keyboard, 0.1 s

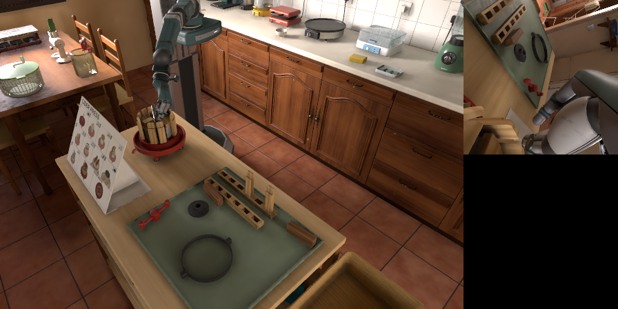R -312 685 1102, -40 87 -27, 46 -6 -88, 7, tips 15 31 124, 15 62 125, 6 44 74. Base. Camera 1715, -1 63 78, 100 2 0

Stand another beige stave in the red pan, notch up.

> a2 r5 w2 i1 e1 x4 thumb 0 5 0 index 0 -4 0
